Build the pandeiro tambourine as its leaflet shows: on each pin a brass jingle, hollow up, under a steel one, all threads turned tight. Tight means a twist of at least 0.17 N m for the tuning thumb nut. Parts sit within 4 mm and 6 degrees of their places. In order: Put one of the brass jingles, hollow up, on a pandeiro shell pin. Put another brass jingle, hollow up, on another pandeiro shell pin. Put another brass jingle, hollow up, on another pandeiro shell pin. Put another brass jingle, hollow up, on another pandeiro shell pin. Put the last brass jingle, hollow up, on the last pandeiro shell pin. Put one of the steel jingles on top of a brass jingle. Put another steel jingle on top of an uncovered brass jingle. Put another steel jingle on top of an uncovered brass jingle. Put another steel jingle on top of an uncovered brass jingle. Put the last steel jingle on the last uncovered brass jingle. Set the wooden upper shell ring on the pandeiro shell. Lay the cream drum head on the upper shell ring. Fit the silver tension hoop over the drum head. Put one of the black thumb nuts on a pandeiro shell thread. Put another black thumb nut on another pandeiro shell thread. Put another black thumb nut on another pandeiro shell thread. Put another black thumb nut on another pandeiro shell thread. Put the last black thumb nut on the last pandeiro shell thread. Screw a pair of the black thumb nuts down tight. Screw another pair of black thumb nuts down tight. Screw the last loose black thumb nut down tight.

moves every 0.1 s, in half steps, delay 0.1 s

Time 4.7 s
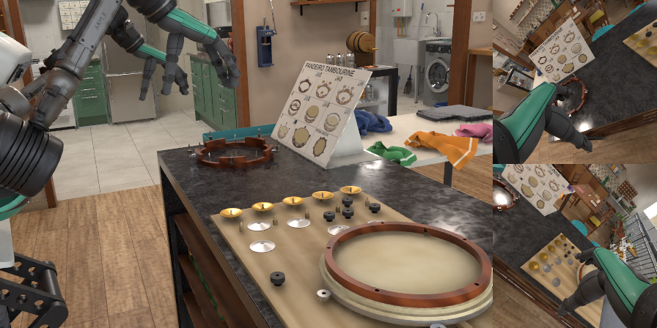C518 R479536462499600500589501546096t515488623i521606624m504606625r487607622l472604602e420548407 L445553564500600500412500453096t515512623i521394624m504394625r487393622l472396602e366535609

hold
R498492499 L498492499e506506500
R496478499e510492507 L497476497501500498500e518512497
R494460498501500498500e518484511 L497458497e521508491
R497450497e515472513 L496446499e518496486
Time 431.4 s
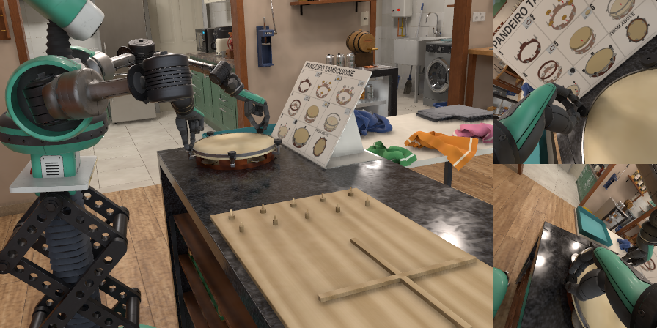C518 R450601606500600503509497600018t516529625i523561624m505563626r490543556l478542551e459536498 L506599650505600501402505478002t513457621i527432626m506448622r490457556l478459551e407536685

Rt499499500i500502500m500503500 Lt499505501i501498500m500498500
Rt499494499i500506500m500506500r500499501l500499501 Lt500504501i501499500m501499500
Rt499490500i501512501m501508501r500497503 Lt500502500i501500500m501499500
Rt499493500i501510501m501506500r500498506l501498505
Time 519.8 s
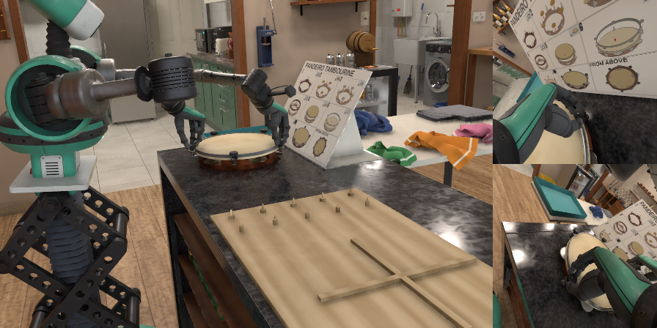C518 R452601606502600503557496582016t515532624i524561625m506563625r490543556l478542551e461538504 L522601605502600502449503414014t515468624i525438626m505440625r490460562l479460556e440549632

L500498500500544500500t504469486r500500497l500500498
L500498500500528500500t502472488i497517493m500510495l500499498
Lt500469486i497519492m500511494r500499498l500499498
Lr500499498l500499498
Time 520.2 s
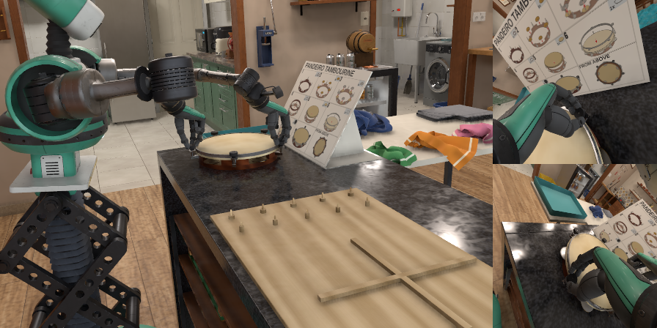C518 R452601606502600503557497582016t515532624i524561625m506564625r490543556l478542551e461538504 L522601606502600502429503430014t519469624i523437626m506442624r490460559l479460553e438549642

Lt499469486
Lr499499499l500499499
hold
L500500500500504500500
L500500500501520498500t497469486m499510495r500498499e495492522
L502498501500538500500
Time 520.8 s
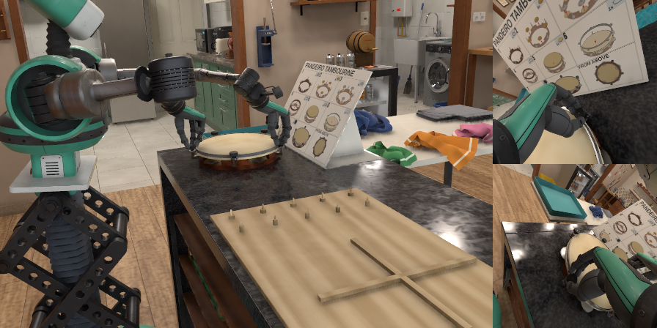C518 R452601606502600503557496582016t515532624i524561625m506564625r490543556l478542551e461538504 L522601605502600502428503431014t519469624i523437625m507442624r490459557l478458551e438549643

L502498501500548500500
L500498500498546499500
L500498500498530499500
Lt495469486
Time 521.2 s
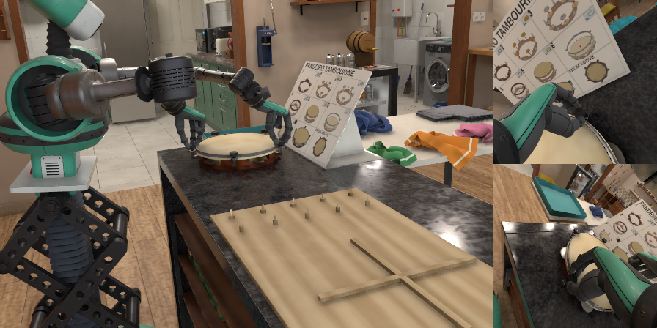C518 R452601606502600503557496582016t515532624i523561625m506564625r490543556l478542551e461538504 L522601605503600501411503455014t519468624i522436625m506443624r490457556l478458551e435549651

hold
hold
L500498500500514500500t493469486i499521492m500508496
L501498503500524500500
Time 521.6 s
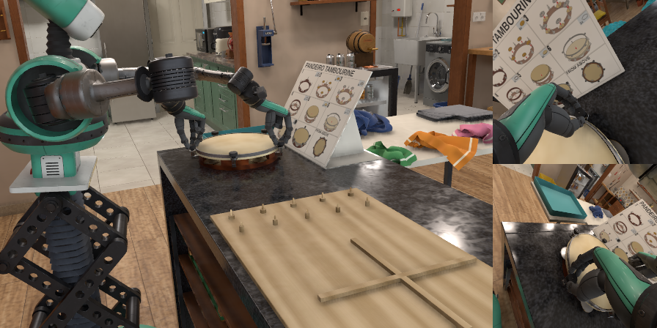C518 R452601606502600503557496582016t515532624i524561625m506564625r490543556l478542551e461538504 L522601605503600501409503460013t519468624i522436625m506443624r490457556l478458551e434549653

L501498503500518500500
Lt494469486i497519493
hold
hold
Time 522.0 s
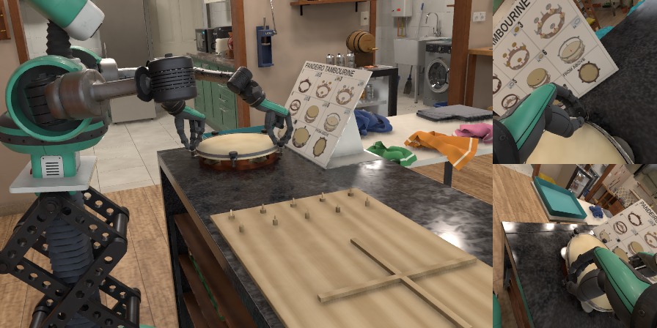C518 R452601606502600503557496582016t515532624i524561625m506564625r490543556l478542551e461538504 L522601605503600501405503470013t517468624i525437626m506443624r490457556l478458551e433549655

Rt502522492i499490497m500488495r499500501 L500498500500480500500
Rt503532486i498484494m500483492 L500498500500458500500e515492465
Rt503533485 L500500500500448500500
L500498500502450501500
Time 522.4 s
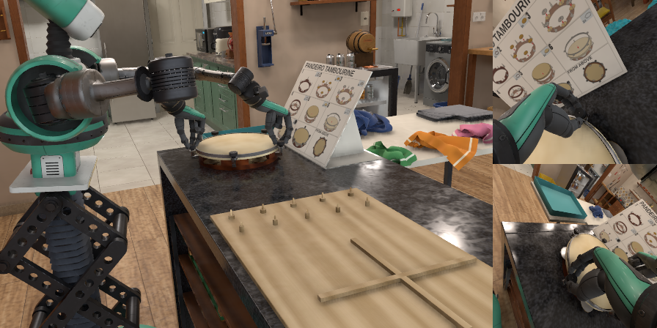C518 R452601606502600503557496582014t515533624i524561625m507563625r490543556l478542551e461538504 L522601605503600501412503452013t513468623i525437625m506442624r490457556l478458551e435549652

Rr500500499 L500498500502468501500
R497500501500504500500 Lt503472487m499511495
R497500501500518500500 Lt506472488
R497500501500532500500 L499498502500500500500
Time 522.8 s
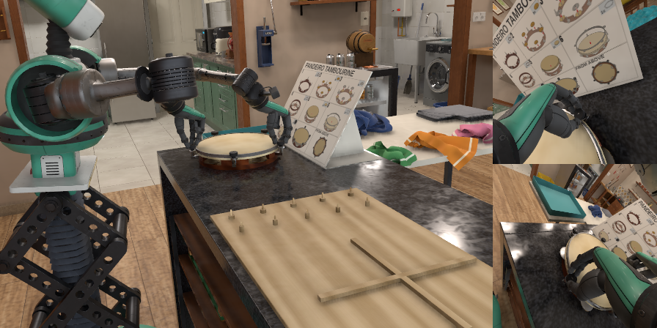C518 R452601606502600503560496580014t515533623i525560625m508564625r490543556l478542551e461538504 L522601605503600502423503436011t508466623i525439625m506441625r490457556l478458551e437549645

R497502501500542500500t504530486
R498506499499544502500t504522490i497490496m498486494 Lt507472488
R499506497499528502500
Rt507523489i497490496m498485494 Lt508472488i496518493
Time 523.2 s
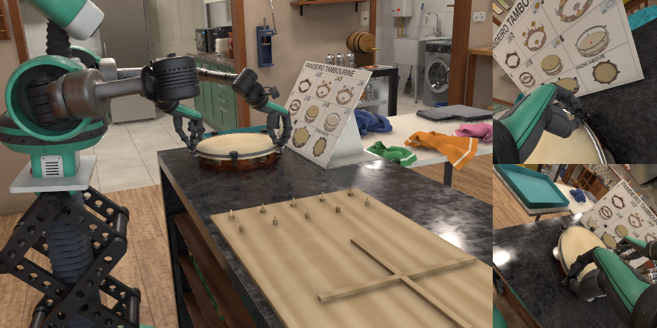C518 R452600607503600503580496560005t511539622i523555623m508563624r490543556l478542551e462538511 L522601606503600502424503436012t509467623i525439625m506442624r490457556l478458551e437549645

Rt508524489
Lt508471487
Lt508472487m500508496
hold
R500506496497520501500t508521490i498492496m498486494 Lt509473488m500507496
R500506496499552502500t507520491m498487495e502502551
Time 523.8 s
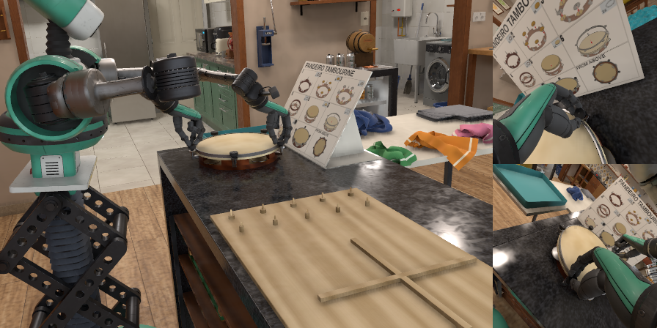C518 R452600607503600503581496559004t510539622i523555624m507563624r490543556l478542551e462538512 L522601606503600502424503436011t511466623i526438625m506443624r490457556l478458551e437549645

R499506497499556502500t508519492i499493497
R499506497497532501500
Rt510521491i499493497m499486495 Lt509473488i495519492m500506498
hold
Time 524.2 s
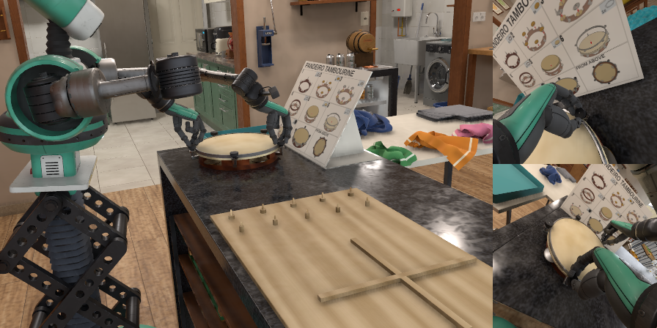C518 R452600607504600501594495533004t507539621i523553623m507564624r490543556l478542551e462539521 L522601606503600502423503436011t512467623i526438625m506444623r490457556l478458551e437549645

hold
R501500498500500500500
Lt510472488i494520491
hold
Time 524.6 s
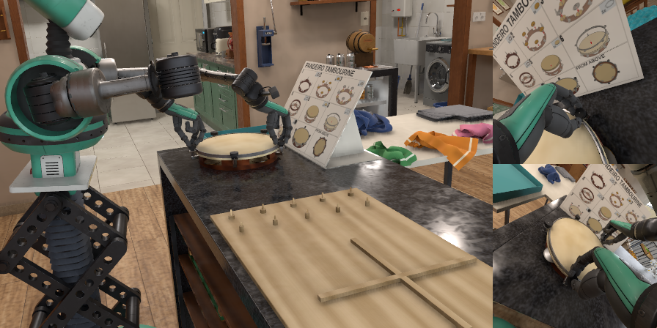C518 R452600607505600501594495533004t507539622i523553623m507564625r490543556l478542551e462539521 L522601606503600502423503436011t512467623i526438625m506444624r490457556l478458551e437549645

hold
R500500500500500500500
hold
hold
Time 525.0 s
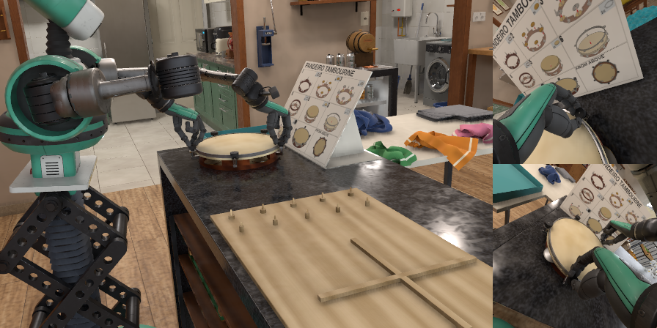C518 R452600607505600501594495534004t507539622i523553623m507564625r490543556l478542551e462539521 L522601605503600502423503436011t513467623i523437625m506444624r490457556l478458551e437549645

hold
Rt510519492 Lt508480492i499516494m500504498
R499504497501502503500t509509497i500501500m499492497r500499502l500499501 Lt502494499i500505499m500501500
R497506496500504504500t508493502i501512502m499502500r500499504l501498505 Lt500501500i499499500m500499500
R497506496t508482503i502518503m499509501r500498508l501499506 Lt500501500i499498500m500499500
Rt507480503i501517502m499510501l501499504 Lt500501500i499498500m500498500
